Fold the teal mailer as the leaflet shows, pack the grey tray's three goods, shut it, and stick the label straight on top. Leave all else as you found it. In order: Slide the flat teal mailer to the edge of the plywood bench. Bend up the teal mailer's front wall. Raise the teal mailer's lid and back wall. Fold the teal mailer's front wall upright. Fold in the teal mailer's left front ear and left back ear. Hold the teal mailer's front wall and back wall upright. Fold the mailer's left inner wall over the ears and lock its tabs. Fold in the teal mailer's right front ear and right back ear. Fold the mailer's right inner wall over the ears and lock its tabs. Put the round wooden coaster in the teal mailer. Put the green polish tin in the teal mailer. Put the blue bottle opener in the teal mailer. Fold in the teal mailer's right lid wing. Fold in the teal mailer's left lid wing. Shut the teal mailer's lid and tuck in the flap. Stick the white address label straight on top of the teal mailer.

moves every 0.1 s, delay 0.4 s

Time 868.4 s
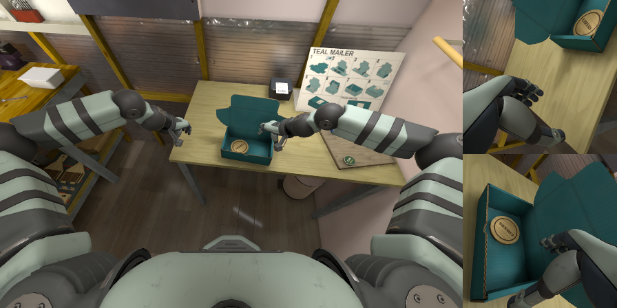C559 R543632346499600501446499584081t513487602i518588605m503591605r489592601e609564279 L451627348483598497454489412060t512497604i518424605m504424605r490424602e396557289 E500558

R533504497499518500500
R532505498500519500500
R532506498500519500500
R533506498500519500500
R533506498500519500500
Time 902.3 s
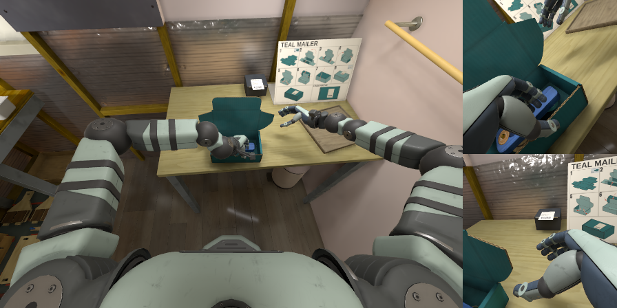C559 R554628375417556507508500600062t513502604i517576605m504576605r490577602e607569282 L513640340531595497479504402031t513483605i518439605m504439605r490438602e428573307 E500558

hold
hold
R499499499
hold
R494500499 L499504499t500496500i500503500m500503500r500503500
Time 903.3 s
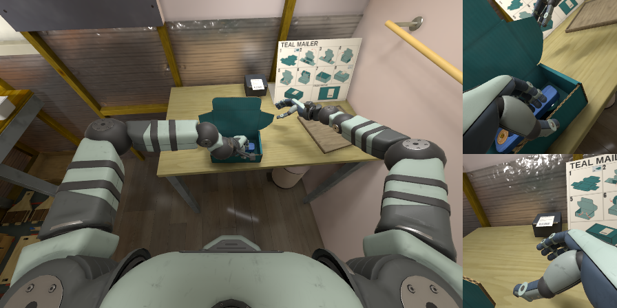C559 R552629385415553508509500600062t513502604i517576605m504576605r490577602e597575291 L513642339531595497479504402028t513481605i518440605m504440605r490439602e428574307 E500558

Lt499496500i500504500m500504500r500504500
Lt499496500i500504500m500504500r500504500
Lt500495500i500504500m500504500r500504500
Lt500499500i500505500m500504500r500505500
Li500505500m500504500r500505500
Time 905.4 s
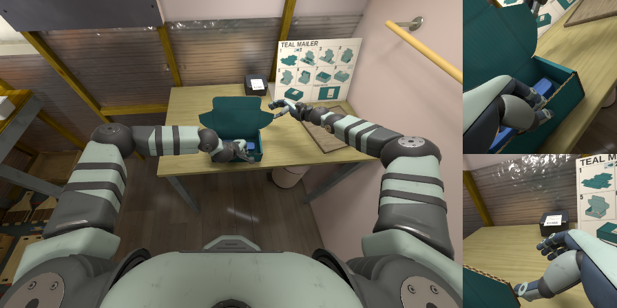C559 R545629385415553508509500600062t513502604i517576605m504576605r490577602e596574292 L513647340531595497479504402000t514467604i518457605m504458603r490461602e428577306 E500558

R498499495t500506500i500495500m500495500r500495500 L499506499
R499499495i500495500m500495500 L499508499
R499499495t500505500m500499500r500497500 L499510499499500500500
R499500488t500514499i500492500m500496499 L499510499
R499501481t499500500i500499500m500499500e513499490
R498502477i500502500e515499487 L499510498t503470482i498518490r501502499e501508499
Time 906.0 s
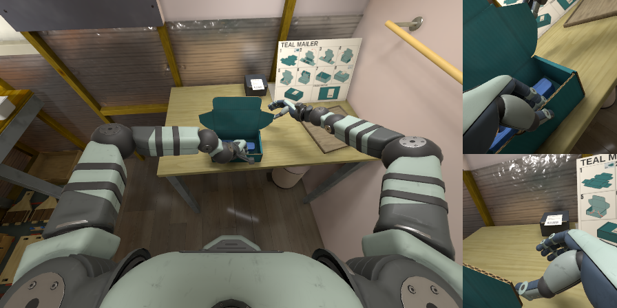C559 R545629384416553508509500600056t513505604i517573605m504574605r490574602e596574292 L513648340531595497479504402000t514467604i518457605m504459603r490462601e429578306 E500558

R495503476t500492500
R490502478t500494500
R485500482t500494500
R480498487t501494500
R476497493
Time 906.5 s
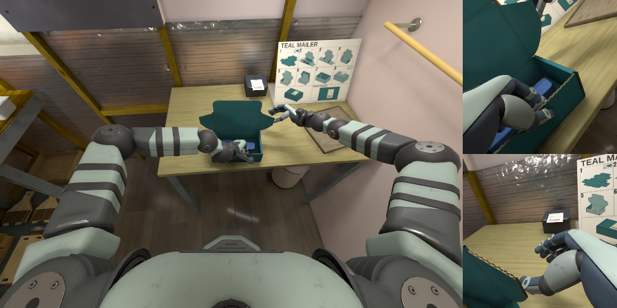C559 R544630377416553508510499600045t512512604i517569605m504571605r490571602e602573288 L513649341532595497479504402000t514467604i518457605m504459603r490462601e428579307 E500558

R475496499t503495500
R477496503
R486497503t504497500
hold
R499499500t503500500
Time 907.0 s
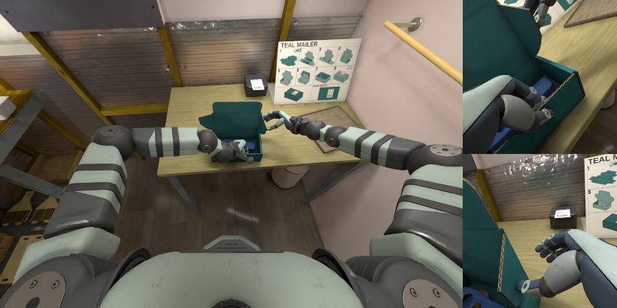C559 R536630369416553508509499600050t510508604i517571605m504571605r490571602e604572286 L513649341532595497479504402000t514467603i518457605m504459603r490462601e428579307 E500558

hold
R498500500t501502501i500498500m500498500r500498500
R495501498t500506500i500495500m500495500r500495500
R492502497t500506500r500495500
R490503497i500495500m500495500r500495500
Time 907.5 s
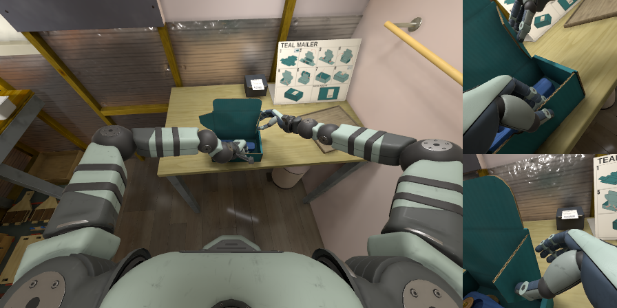C559 R530629370416553508509500600054t512504604i517571605m504571605r490571602e602571288 L513649341532595497479504402000t515467603i518457605m504459603r490462601e428579307 E500558

R490502500t501505500i500495500m500495500r500495500
R491501502t501505500i500495500m500495500r500495500
R493500503t501499500i500495500m500495500r500495500
R494500504i500495500m500495500r500495500
R494500505i500495500m500495500r500495500
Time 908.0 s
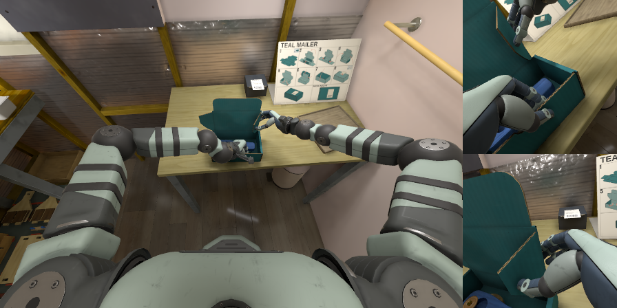C559 R527629369416553508509500600042t512510604i517565605m504565605r490565602e600572290 L513649341532595497479504402000t515467603i518457605m504459603r490462601e428579307 E500558

R495500504i500495500m500495500r500495500
R496499503i500495500m500495500r500495500
Ri500495500m500495500r500494500
Ri500495500m500495500r500494500
Ri500494500m500495500r500494500
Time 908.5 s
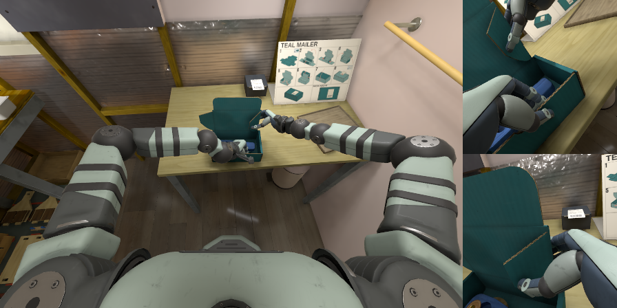C559 R523629371416553508509500600036t512509604i517558605m504558605r490558602e598572291 L513649341532595497479504402000t515467603i518457605m504459603r490462601e428579307 E500558

Ri500494500m500495500r500494500
Ri500494500m500494500r500499499
Rt501504500m500499499r500498499
Rt502514499i500496498m500499498r500498499
Rt502523497i500492496m500497498
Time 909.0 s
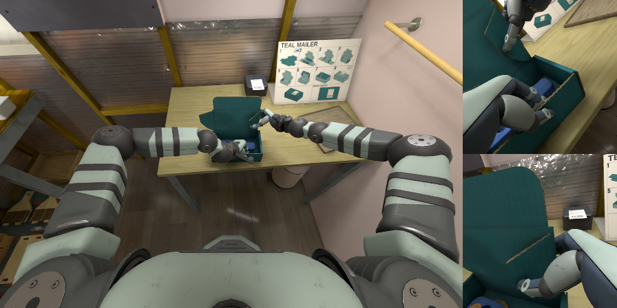C559 R523629372416553508509500600029t512509604i517550606m504550606r490550603e597572292 L513649341532595497479504402000t515467603i518457605m504459603r490462601e428579307 E500558

Rt502526495i499489494m500494497r501496499
Rt501517496i499488494r501495498
Rt501512497i499485494m500490497r500498499
Rt501512496i500485494r500498499
Rt501514496i499485494m501490497
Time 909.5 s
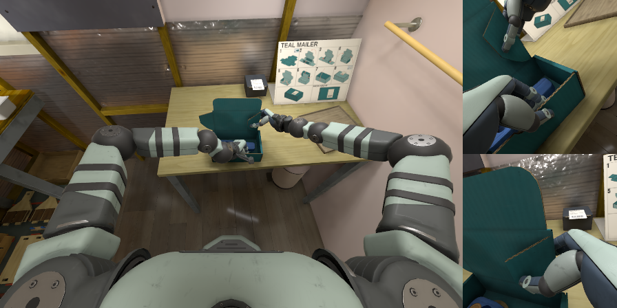C559 R523629372416553508509499600016t513517604i517545605m504547604r489547602e597572292 L513649341532595497479504402000t515467603i518457605m504459603r490462601e428579307 E500558

Rt501516495i499486494r500499500
Rt501517495
hold
hold
hold
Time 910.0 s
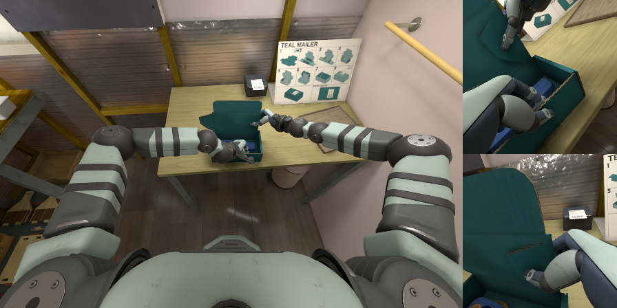C559 R523629372416553508509499600003t512524603i517539604m504541604r490544601e597572292 L513649341532595497479504402000t515467603i518457605m504459603r490462601e429579307 E500558

hold
Rt501510498i499494497m499496498
Rt500500499i500501500m500499500
Rt500499500m500501500r500501500
hold
Rt500499500i500500501m500501499r500502500
Ri500501501m500502500r500503500
Rt500496500i500505500m501506500r500507500
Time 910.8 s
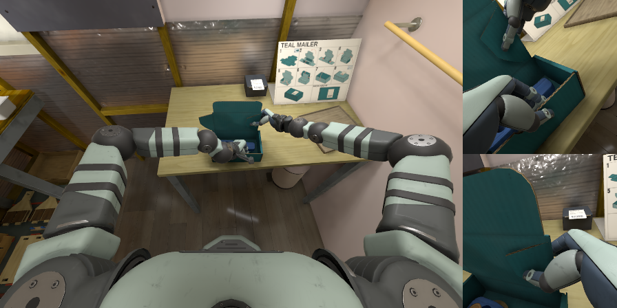C559 R523629372416553508509500600005t512523604i517539604m506540605r490544601e597572292 L513649341532595497479504402000t515467603i518457605m504459603r490462601e428579307 E500558

Rt501493500i500513500m501514500r500509500
Rt501490500i500521498m499517500r500509501
Rt501488500i500520498r500510501
Rt501486500i500515500m497510501r500511501
Rt501485499i500511501m498511500r500511501
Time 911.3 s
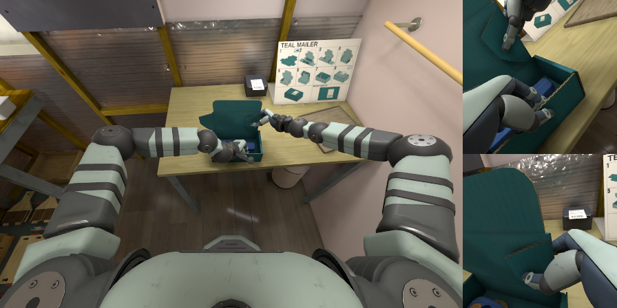C559 R523629371416553508509500600012t512519604i518543605m506545605r490548601e597572292 L513649341532595497479504402000t515467603i518457605m504459603r490462601e428579307 E500558

Rt501484498i500509501m498512500r500512500
Rt501486498i500508501m499511500r500513500
Rt502491498
Rt501497500i500503500
Rt500501501
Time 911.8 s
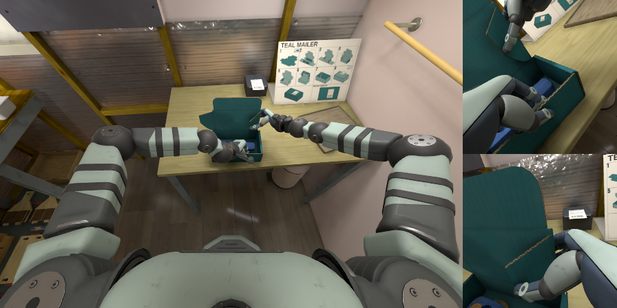C559 R523629371416553508509500600054t513500604i518568605m504565606r490564603e597572292 L513649341532595497479504402000t515467603i518457605m504459603r490462601e428579307 E500558

Rt499504502
Rt499507502
Rt499508502
Rt499508502
Rt499507501
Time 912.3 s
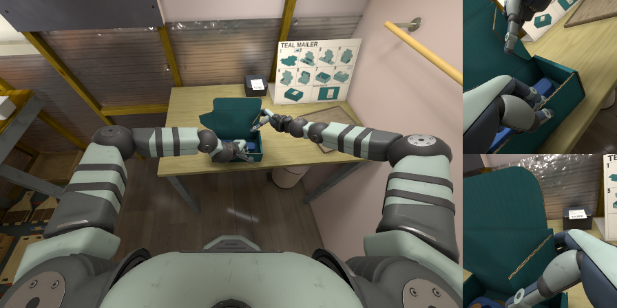C559 R523629372416553508509500600078t514485602i518576605m503576606r490577603e597572292 L513649341532595497479504402000t515467603i518457605m504459603r490462601e428579307 E500558

Rt499506501
Rt499505501
hold
Rt498504501
hold
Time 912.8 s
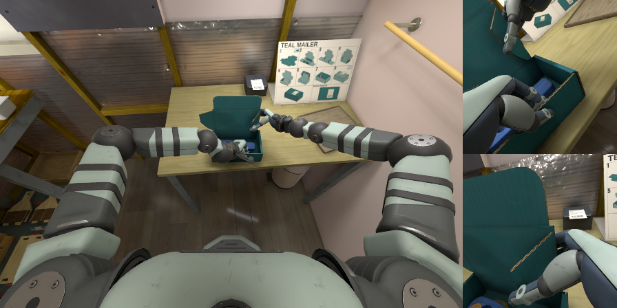C559 R523629371416553508509500600070t514494604i518577605m503576605r490577603e597572292 L513649341532595497479504402000t515467603i518457605m504459603r490462601e429579307 E500558

hold
hold
Rt498502500
hold
hold
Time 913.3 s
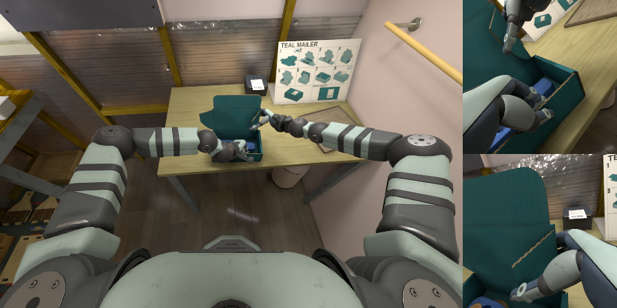C559 R523629372416553508509500600068t513496605i518577605m503576605r490577603e598572292 L513649341532595497479504402000t515467603i518457605m504459603r490462601e429579307 E500558

hold
hold
hold
Rt499501500
hold
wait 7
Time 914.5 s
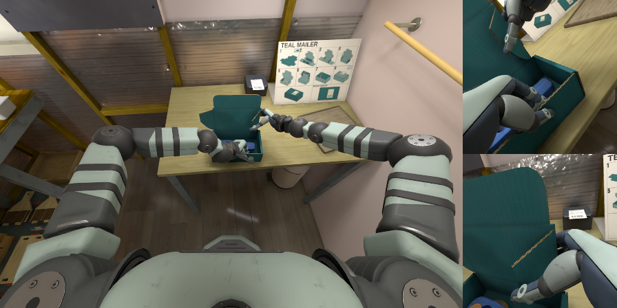C559 R523629372416553508509500600068t512496604i518577605m503576605r490577603e597572292 L513649341532595497479504402000t515467603i518457605m504459603r490462601e429579307 E500558

hold
Rt500501500
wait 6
Rt500502501
R501500498
R503501497
R503501497
R503501497
R503500497
R504500497
R505500498
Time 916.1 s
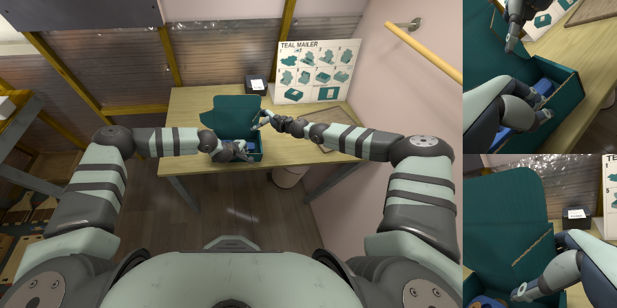C559 R523629371416553508509500600067t513496605i518577605m503576605r490577603e598572291 L513649341532595497479504402000t515467603i518457605m504459603r490462601e428579307 E500558

R505500499t500499500
R506500499t500499499
R507500500
R507500500
R509500501
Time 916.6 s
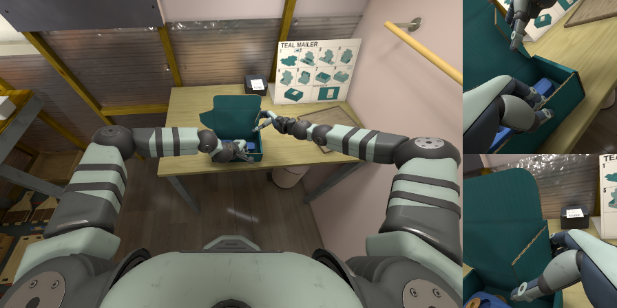C559 R525629369416553508509500600067t513497605i518577605m503576605r490577603e600572290 L513649341532595497479504402000t515467603i518457605m504459603r490462601e428579307 E500558

R512500501
R517500500t500502501
R521498500t499503501
R526495499t499504501e511500489
R529492497e514499485
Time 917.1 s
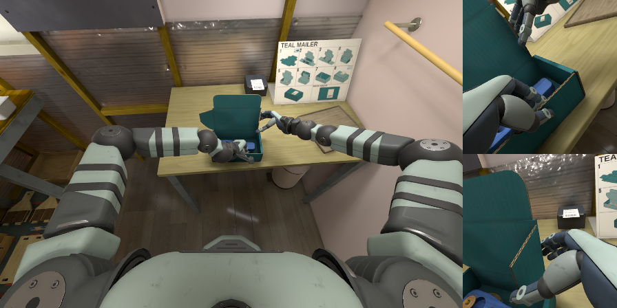C559 R530629369416553508509500600070t513494604i518577605m503576605r490577603e602571289 L513649341532595497479504402000t515467603i518457605m504459603r490462601e429579307 E500558

R523494490500499498500t500501500 L499507497
R510498481500497494500 L499504497
R501501473500495490500t500501500 L499502498
R498501467500493487500t500502500 L499499498
R498501464500493486500t500502500 L499498497
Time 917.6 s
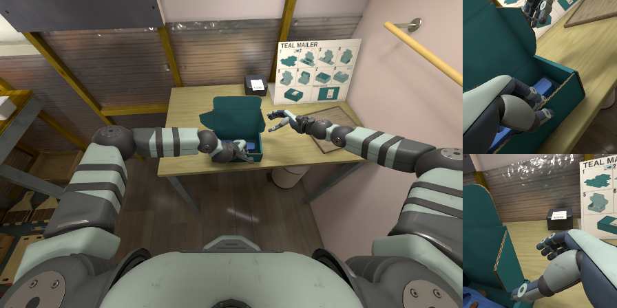C559 R544628367416554508509499600067t512497605i518577605m503576605r490577603e608571281 L513649341532595497479504402000t515467603i518457605m504459603r490462601e428579307 E500558

R498502463500493486500t500502500
R498502465500494488500t500503500
R498501471500495490500 L499499499
R498501481500496493500
R498500492500498496500
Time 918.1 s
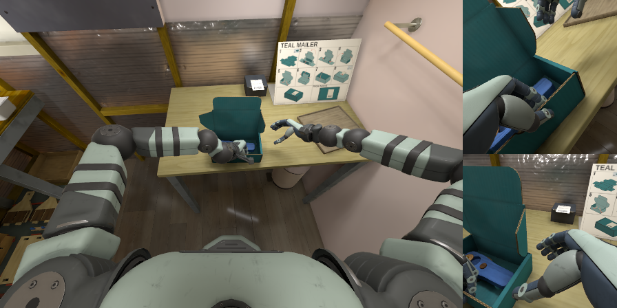C559 R544629351428570500499499600065t512499605i518577605m503576605r490577603e613564273 L513649340531595496479503402000t514467603i518456605m504458603r490461601e428578306 E500558

hold
hold
hold
R499500498
Rt500501500i500498500m500498500r500499500 Lt502477489i498515493m500505497r500502499
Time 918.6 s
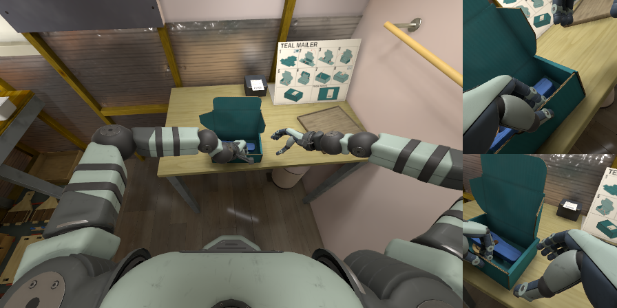C559 R544630341439579495492500600062t512502605i518577605m503576605r490577603e616561269 L513649340531595497479503402000t514467603i518456605m504458603r490461601e428579306 E500558

Rt500504500i500495500m500495500r500496500 Lt500492497i499505498m500502499r500501500
R499499499t500508500i500492500m500492500r500493500 Lt500501500i500499500m500499500r500499500
Rt500510500i500490500m500490500r500490500
Rt500511500i500490500m500495500r500489500 Li500499500m500499500r500499500
Rt500505500i500495500m500495500r500495500 Lt500500499m500499500r500499500
Rt500503500i500496500m500495500r500496500 L499499499t500502500i500497500m500497500r500497500
Rt500499500i500499500m500499500 Lt499507500i500492499m500492500r500493500
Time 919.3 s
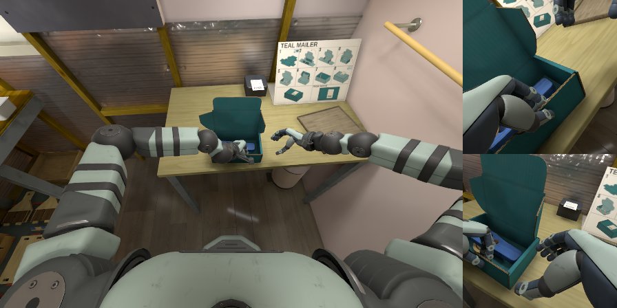C559 R544630340439579495492500600054t513505605i518572605m503571606r490573603e616561269 L513649340531595497479503402000t514468604i518455605m504458604r490461602e428579306 E500558

Rt501508499i500494499m500498499 Lt499511501i500488500m500488502r500484501
Rt500501500i500499500m500499500 Lt499512501i500488501m500486502r500483501
Rt500503500i500499500m500498500 Lt499512500i500488500m500486501r500483500
Rt500499500i500502500m500499500 Lt499511500i500489500m500487500
Lt500511500i500489500m500488500r500489500
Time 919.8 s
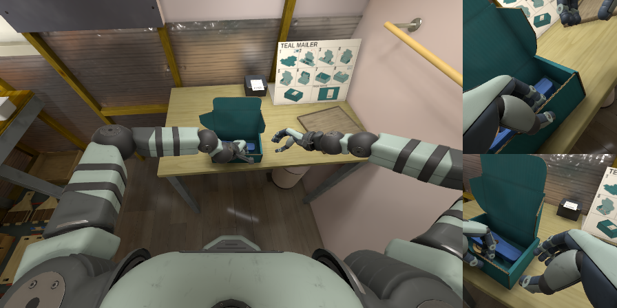C559 R544630341439579495492500600036t513514605i518562605m503563606r490563603e616561269 L513649340531595497479503402010t514473604i518449605m504452604r490455602e428578306 E500558

Lt500512500i500489500m500489500r499488500
Lt500509500i500491500m500491500r499489500
Lt500505500
hold
hold
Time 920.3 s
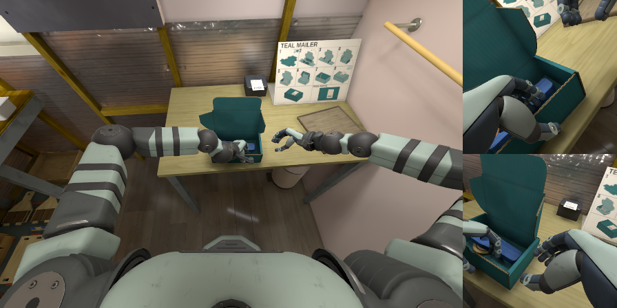C559 R544630341439579495492500600031t513517604i518561605m504561605r490562603e616561269 L513649340531595497479503402045t513489604i518432605m504432605r490434602e428578306 E500558

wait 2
L499499499
hold
L499496499
L499486499
R497499499 L498476499e498490501
R484500498501499497500 L492472499500499499500
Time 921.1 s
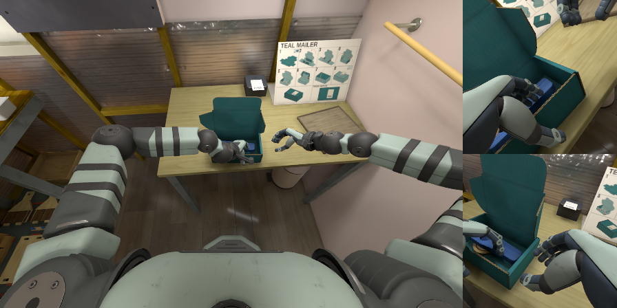C559 R544630341439579495492500600032t513517604i518561605m504561605r490562603e616561269 L513649340531595497479503402062t513498604i518423605m504424605r489423602e428578306 E500558

R469502497502498494500 L484474499499498496500
R455503498502497491500 L467481501499497491500
R446504497502497489500 L451489501498495487500
R442505497503497488500 L444493500497494485500e437510465
R443505496503496488500 L444494499497494484500e442511458
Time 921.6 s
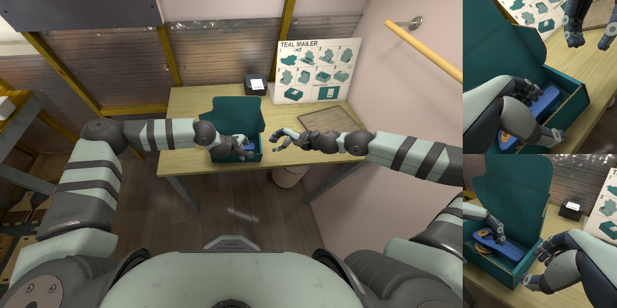C559 R537630340442581495490499600032t513517604i518561605m504561605r490562603e612559273 L509636340534594497480504402062t513498604i518423605m504424605r489423602e423572306 E500558

R445505496503496489500 L446494499498494485500e450508455
R449507496503497490500e440495532 L448493501498494485500e458506455
R463514497502498492500e453505522 L451494508498494485500e469505460
R479519498502498495500 L456494518498494486500
R492514499 L469495532499495487500
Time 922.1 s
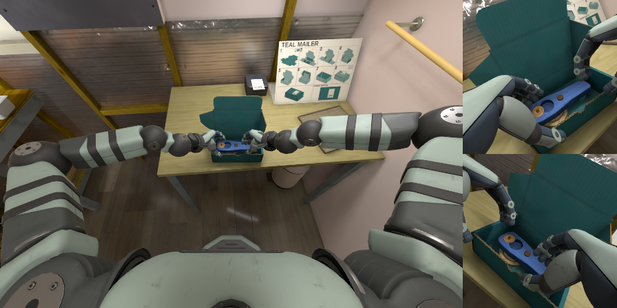C559 R512633340460591495483498599032t513517604i518561605m504561605r490562603e595553292 L486632341556583497491502400062t513498604i518423605m504424605r489423602e398575291 E500558

L481497544500496489500
L486497549500496490500
L487497550500496490500
L489498549500496492500
R500499498 L491499548501497494500e528512528
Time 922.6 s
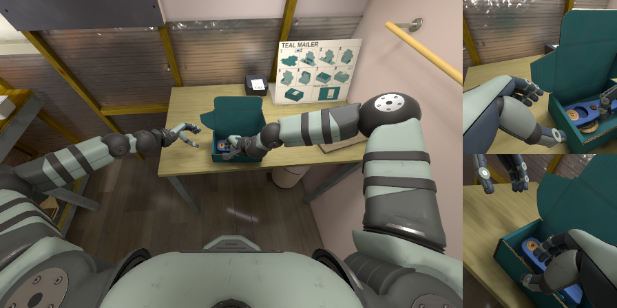C559 R497640340469595497480496598032t513517604i518561605m504561605r490562603e574555303 L464629352576565502502500400062t513498604i518423605m504424605r489423602e384577275 E500558

L496500542501498496500e530511527
L500502532e528507524
L501500517
L500499504
hold
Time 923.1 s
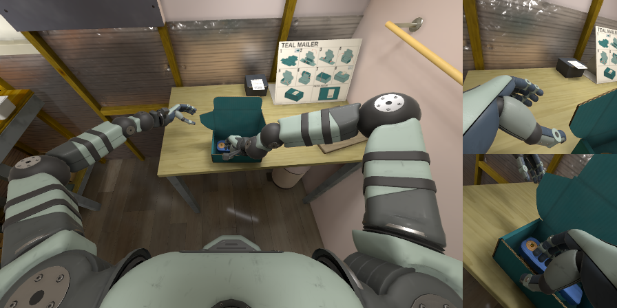C559 R497640339469595497480496598032t513517604i518561605m504561605r490562603e574555303 L458628380585553506507500400062t513498604i518423605m504424605r489423602e394581286 E500558

L500499498
hold
hold
R502500500 L502500499
R503500500 L503500499
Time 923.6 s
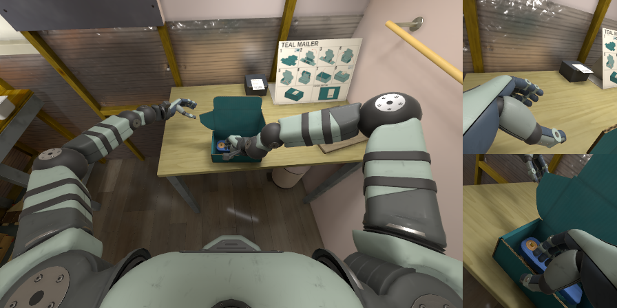C559 R497640339469595497480496598032t513517604i518561605m504561605r490562603e574555303 L457628387585553507508500400062t513498604i518423605m504424605r489423602e401582292 E500558

hold
hold
hold
R501507499t500502500i500499500m500498500r500497500 L509500499
R500514500t500505500i500496500m500495500r500494500 L518501498
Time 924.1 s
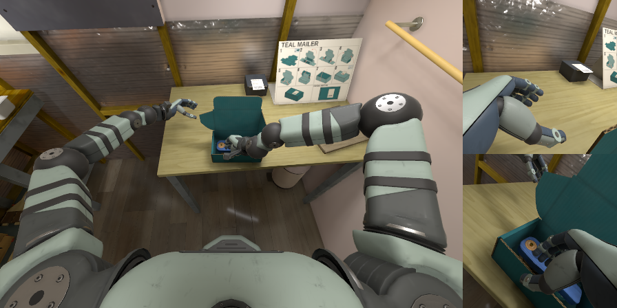C559 R498640340469595497480496598032t513517604i518561605m504561605r490562603e574555303 L458629387585553507508500400062t513498604i518423605m504424605r489423602e401583292 E500558

R501516500r500494500 L521501498
R501514500t500504500i500496500m500495500r500494500 L519501498
R501508500t500504500i500496500m500495500r500494500 L512500498
Rt499504500i500496500m500495500r500494499
Rt499504500i500496500m500495500r500494499
Rt500504500i500496500m500495500r500494500
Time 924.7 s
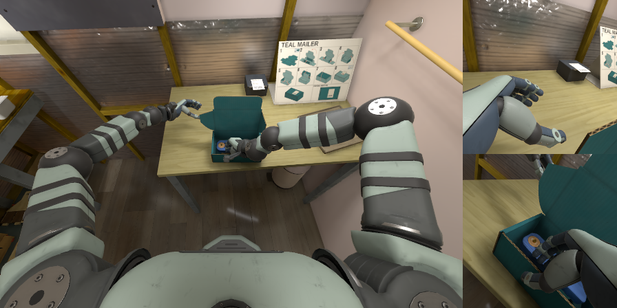C559 R498646340469595497480496598023t513521604i518558605m504557605r490557603e573559303 L465629387585553507508500400062t513498604i518423605m504424605r489423602e404583294 E500558

Rt500504500i500496500m500495500
Rt500504500i500496500m500495500r500495500
Rt500505500i500496500m500495500r500495500
Rt500505500i500496500m500495500
Rt500500499i500496500
